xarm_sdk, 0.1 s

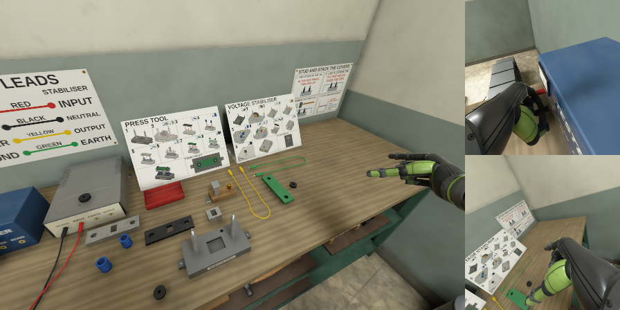R 492 -330 315, 66 56 -50, 65 -76 0, 72, tips 15 -12 123, 15 106 124, 6 43 74, -10 40 66, -21 39 60. L 291 768 23, 45 15 -88, 49 -87 11, 0, tips 17 -36 105, 19 -57 108, 6 -45 64, -10 -43 57, -22 -41 52. Base. Camera 107 8 602, 80 7 -59, 9 -100 0
right.set_servo_cartesian([492.0, -329.6, 314.9, -179.5, -60.0, 39.9])
right.set_gripper_position(634)
right.move_thumb(15.1, -12.3, 123.0)
right.move_index(15.3, 105.6, 123.8)
right.move_middle(6.3, 43.2, 74.3)
right.move_ring(-9.6, 40.2, 66.0)
right.move_little(-20.9, 38.9, 59.8)
left.set_servo_cartesian([291.5, 767.5, 23.0, 173.0, -27.7, 32.6])
left.set_gripper_position(0)
left.move_thumb(17.1, -36.2, 104.9)
left.move_index(18.7, -57.2, 108.1)
left.move_middle(6.2, -45.1, 63.6)
left.move_ring(-10.4, -42.6, 56.7)
left.move_little(-21.7, -41.3, 51.6)
base.move(0.0, 0.0, 0.0)

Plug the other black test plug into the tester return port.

right.set_servo_cartesian([492.2, -329.4, 314.9, -179.6, -60.0, 40.0])
right.set_gripper_position(630)
right.move_thumb(14.9, -12.0, 123.1)
right.move_index(15.4, 105.7, 124.1)
right.move_middle(6.3, 43.2, 74.6)
right.move_ring(-9.7, 40.2, 66.0)
right.move_little(-21.0, 38.6, 60.3)
left.set_servo_cartesian([297.9, 770.0, 24.2, 172.9, -27.8, 32.5])
left.move_thumb(21.8, -57.3, 91.4)
left.move_index(23.9, -33.7, 89.2)
left.move_middle(6.2, -45.1, 62.5)
left.move_ring(-10.4, -43.6, 55.5)
left.move_little(-21.7, -41.4, 50.6)
base.move(0.0, -0.1, 0.0)
